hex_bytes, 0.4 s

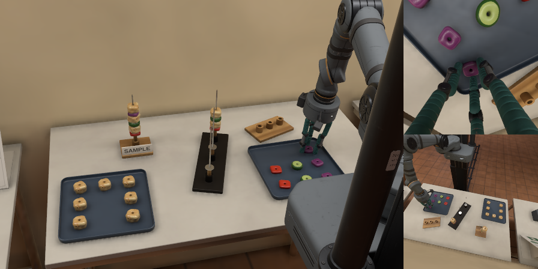R 368 916 1215, -5 99 10, -89 0 -45, 34. Base. Camera 939, 1 58 81, 100 -2 0

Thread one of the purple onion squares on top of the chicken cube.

7FA80479D800800800C7D800800800
